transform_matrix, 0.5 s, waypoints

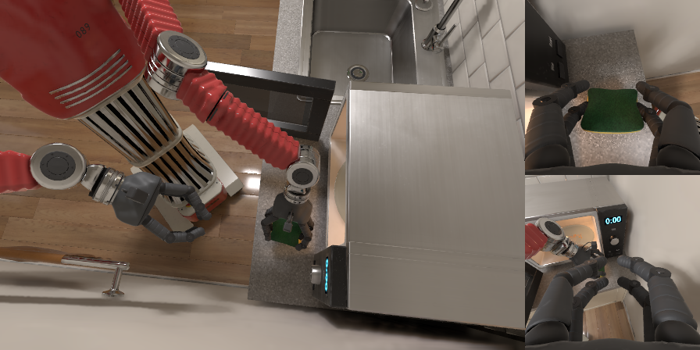R 627 6 324, 72 44 -53, 52 -86 0, 14, tips 18 -15 146, 18 15 146, -18 15 147, -18 -15 146. L 731 141 77, 31 -45 -84, -83 -56 0, 66, tips 18 41 147, 18 -41 146, -18 -40 147, -18 41 147. Camera 792 59 867, -28 17 -94, 63 77 -4
right matrix: 0.456 0.517 0.724 0.627 0.272 -0.856 0.440 0.006 0.847 -0.004 -0.531 0.324; gripper: 0.014; thumb: 0.018 -0.015 0.146; index: 0.018 0.015 0.146; middle: -0.018 0.015 0.147; ring: -0.018 -0.015 0.146
left matrix: 0.464 -0.831 0.306 0.731 -0.697 -0.556 -0.453 0.141 0.546 -0.003 -0.838 0.077; gripper: 0.066; thumb: 0.018 0.041 0.147; index: 0.018 -0.041 0.146; middle: -0.018 -0.040 0.147; ring: -0.018 0.041 0.147

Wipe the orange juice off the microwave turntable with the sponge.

right matrix: 0.451 0.523 0.723 0.627 0.274 -0.852 0.445 0.006 0.849 -0.003 -0.528 0.325; thumb: 0.018 -0.015 0.147; index: 0.018 0.015 0.147; middle: -0.018 0.016 0.146; ring: -0.018 -0.015 0.147
left matrix: 0.403 -0.763 0.505 0.766 -0.479 -0.646 -0.594 0.067 0.780 -0.002 -0.626 0.049; gripper: 0.065; index: 0.018 -0.041 0.147; middle: -0.018 -0.033 0.146; ring: -0.018 0.032 0.146
